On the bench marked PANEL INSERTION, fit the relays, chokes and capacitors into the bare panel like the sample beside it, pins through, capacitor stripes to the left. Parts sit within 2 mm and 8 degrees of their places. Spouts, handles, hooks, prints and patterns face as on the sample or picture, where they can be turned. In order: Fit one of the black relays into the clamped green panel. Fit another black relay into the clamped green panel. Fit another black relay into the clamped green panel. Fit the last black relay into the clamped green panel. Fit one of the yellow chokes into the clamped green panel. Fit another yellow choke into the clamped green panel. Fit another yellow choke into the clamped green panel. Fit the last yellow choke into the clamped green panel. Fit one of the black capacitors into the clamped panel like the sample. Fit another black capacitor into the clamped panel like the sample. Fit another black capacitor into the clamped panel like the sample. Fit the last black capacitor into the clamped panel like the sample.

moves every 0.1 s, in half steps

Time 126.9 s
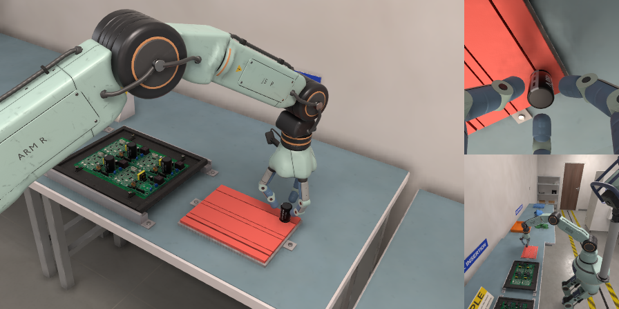C532 R540657448500600500600500496036t500474646i523513647m478513646e475559401

R500510500
hold
hold
Rt500504500i495498500m503498500
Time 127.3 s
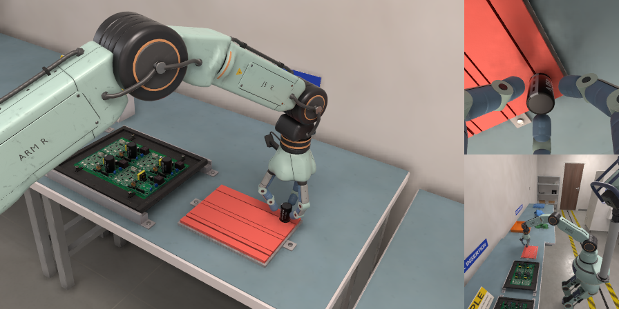C532 R540658448500600500600500497035t500475646i523513647m478513646e476560402

hold
Rt500504501i495498500
Rt500504501i495497500m503498501
Rt500505500i495497500m503498500
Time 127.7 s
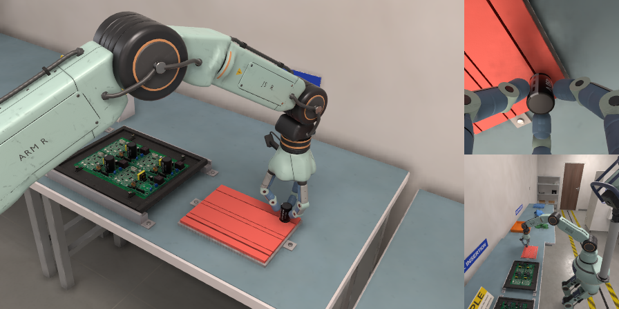C532 R540658448500600500600500497025t500480647i517510647m481511647e476560402

Rt500506500i495497500m504498500
Ri497498500m505497500
Rt500504498i495497497m505497498
Rt500508495i489493493m511494494
Rt500512493i485491490m514491491
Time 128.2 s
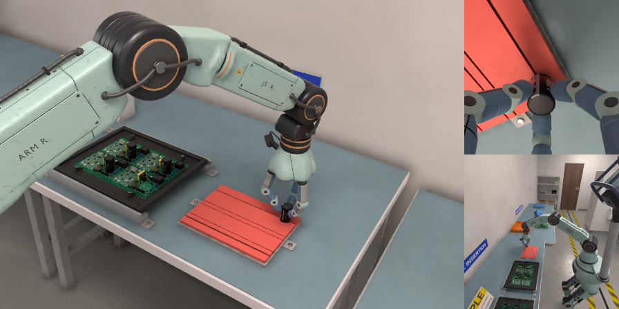C532 R540658448500600500600500497020t500482647i515509647m483510647e476560402

Rt500510496i488493494m511493494
Rt500509496
hold
Ri489493494
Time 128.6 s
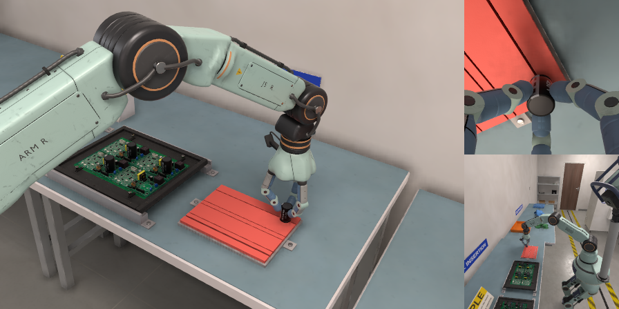C532 R540658448500600500600500497019t500483647i514509646m483510646e476560402

hold
R500498500
R500486500
R496472501
R482458504
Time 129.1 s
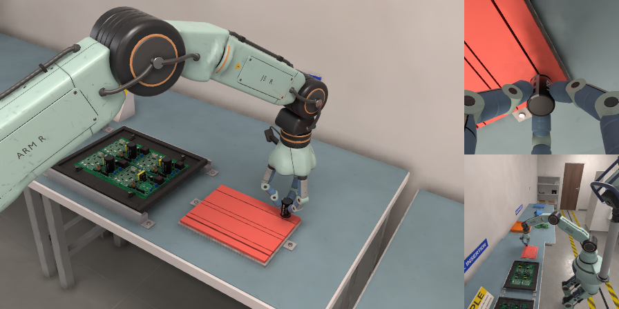C532 R539654448500600500600500497019t500483647i514509646m483510646e475558401

R463452509
R434464518
R409482525
R401494526498498501500
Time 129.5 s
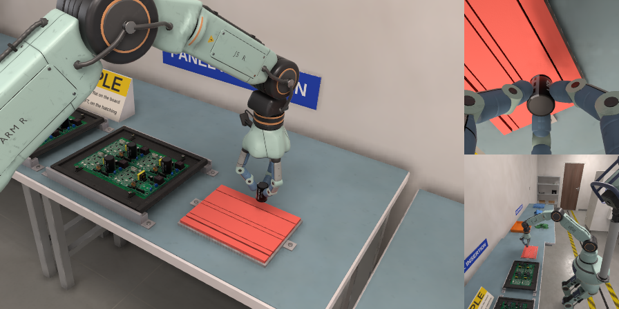C532 R523648452500600500600500497019t500483647i514509646m483510646e466547401

R399496526t500510496i488493494m512494494
R401498526t500511495i486492493m514493493
R397500527t500510495i488493493m512494494
R399500526t500511495i486492493m513492493
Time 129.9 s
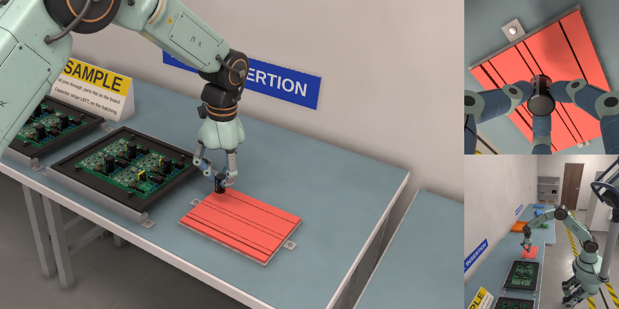C532 R501648458500600499600500497019t500483646i514509646m483510646e454538403

R401500526
R401500526i486491492m514492493
R400500528501498502500
R397500527t500510495i487492493m513493493
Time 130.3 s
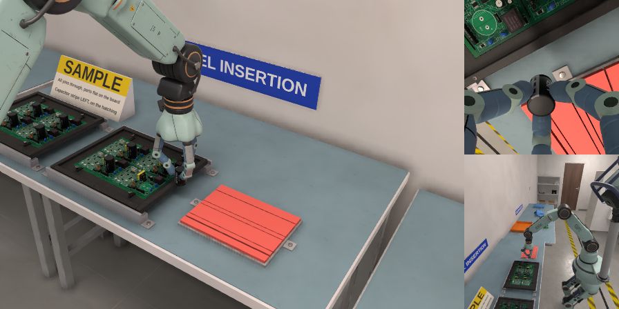C532 R479648464500600500600500498019t500483646i514508646m483510646e444533404

R401502526t500511495i486492492m514492493
R418510521
R438520516t500512494i485491491m515491492
R463522509
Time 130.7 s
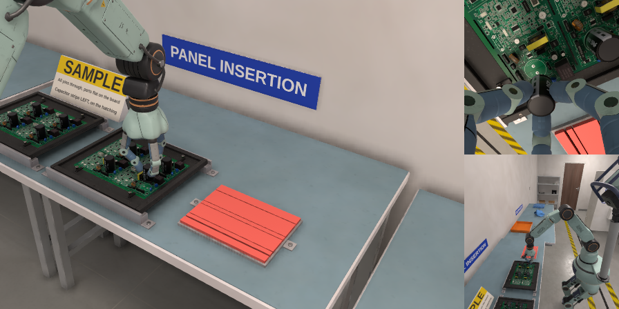C532 R462650468500600499600500498019t500483646i514508646m483510646e437532406

R484520504501498502500
R496512501
hold
hold
hold
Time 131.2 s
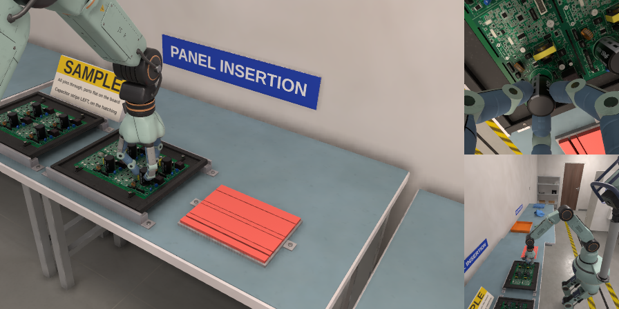C532 R461653468499600500600501499019t500483646i514508646m483510646e437533408

R501504502500502500500
R499510503499502498500
R498510501
R500506500
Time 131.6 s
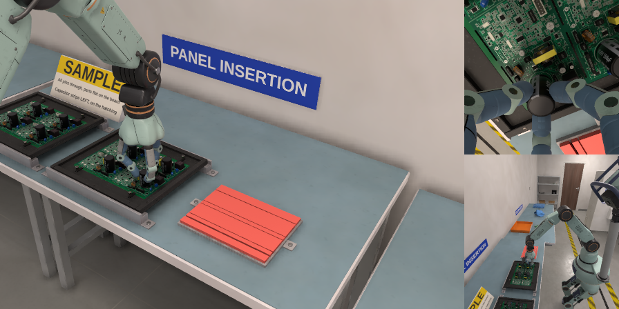C532 R461654468500600499600500498019t500483646i514508646m483510646e437534409

hold
R501502502
hold
R498500501
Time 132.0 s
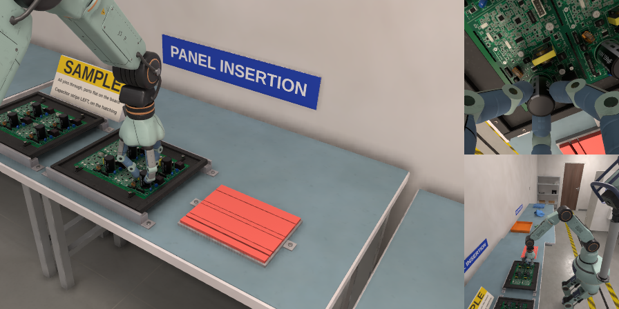C532 R461655468500600499600500498019t500483646i514508646m483510646e437534409

R497498499t500510495i488493493m513493493
R499498496t500509496i489494494m512494494
R501500497
R504502499
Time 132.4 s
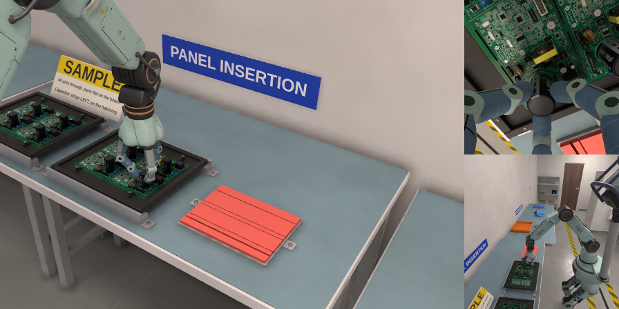C532 R461655468500600499600500498019t500483646i514509646m483510646e437533409

R503502501i489493494
R501502502
hold
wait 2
R500502500
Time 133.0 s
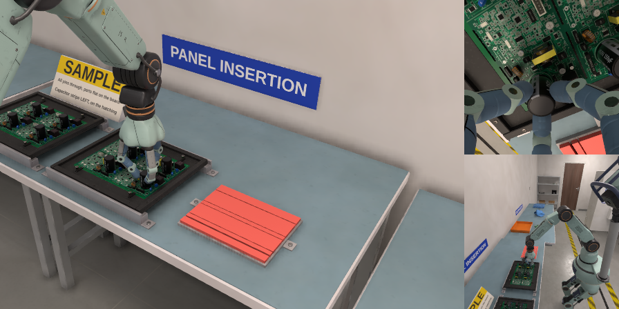C532 R461655468500600499600500498019t500483646i514509646m483510646e437534409

R500504500t500506497i491495496m509495496
Rt500502499i497498499m503498499
Rt500499500i501501500m499501500
Rt500497500i503502500m497502500
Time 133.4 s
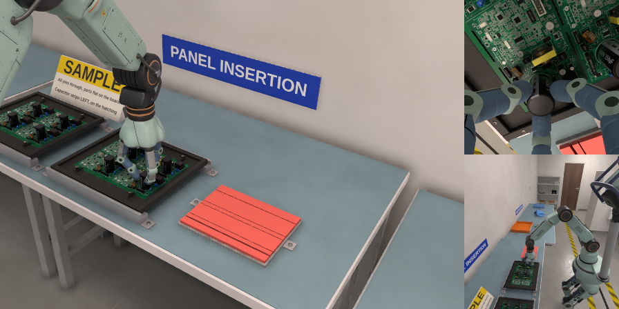C532 R461655468500600499600500498021t500482646i515509647m482510647e437534409

Rt500496500i504502500m496502500
Rm497502500
Rt500497500i503502500m499500500
hold
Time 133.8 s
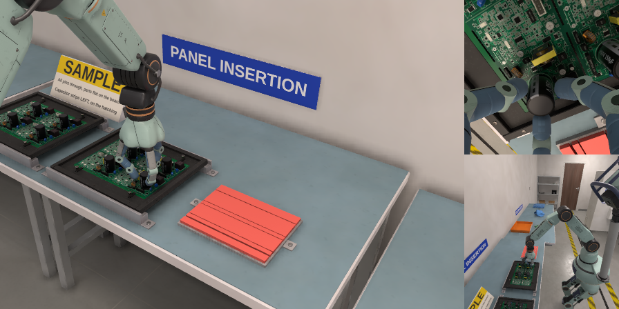C532 R461655468500600499600500498030t500477646i520511647m479512646e437534409

Ri502501500
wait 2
R500486500t500488500i510506500m490506500
R498466501t500481500i517510500m483510500
R497444503t500483500m485509500
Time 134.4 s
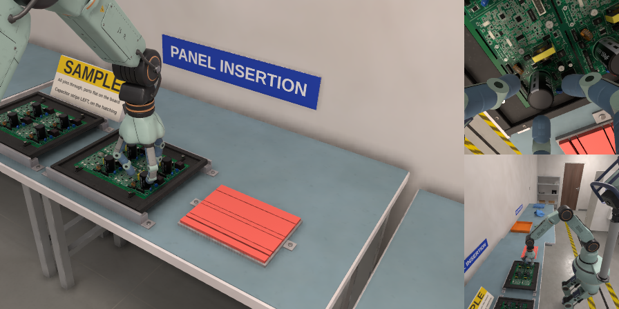C532 R461652468500600500600500498049t500466647i528516647m472516647e436532408

R496430508
R494424517
R488424530
R479432546
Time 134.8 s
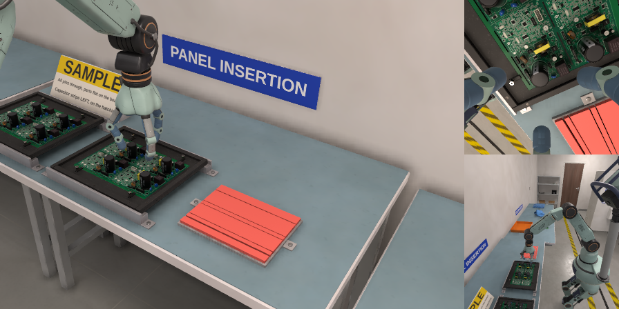C532 R460636472500600500600500498070t500457647i537522647m463521647e433528403

R473444559
R469460567
R467474572
R464484577
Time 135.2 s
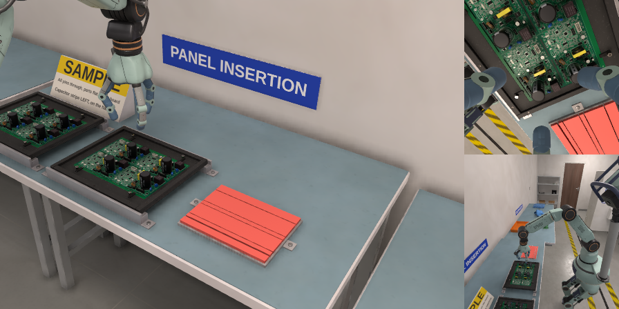C532 R453626486500600499600500498070t500457647i538522647m463521647e430532409

R464492577
R467498572
R469500567
R477502549503502501500
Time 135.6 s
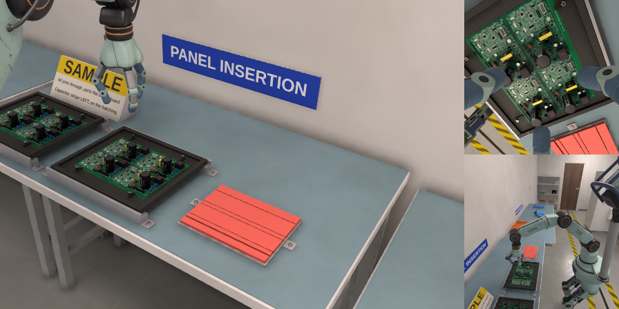C532 R446625502500600499600500498070t500457647i538522647m463521647e428542420

R486502531
R493500515
hold
R500500500
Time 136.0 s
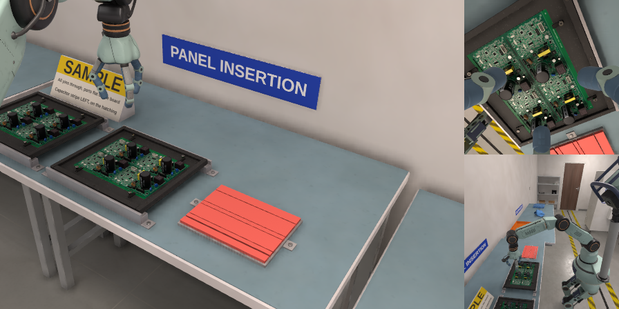C532 R443625507500600500600500498070t500457647i538522647m463521647e427545423

hold
hold
hold
hold
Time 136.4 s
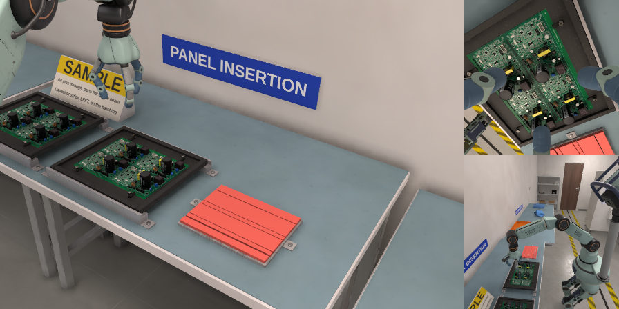C532 R443625506500600500600500498070t500457647i538522647m463521647e427545423

hold
hold
hold
hold
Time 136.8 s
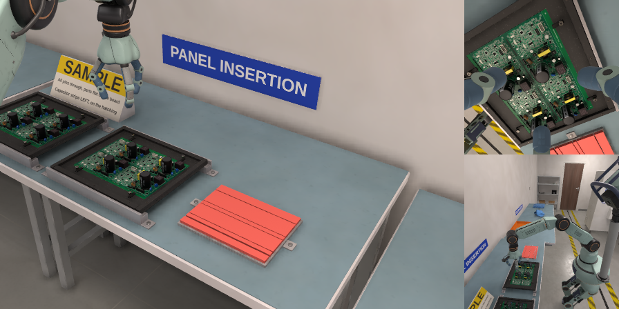C532 R443625506500600500600500498070t500457647i538522647m463521647e427545423

done
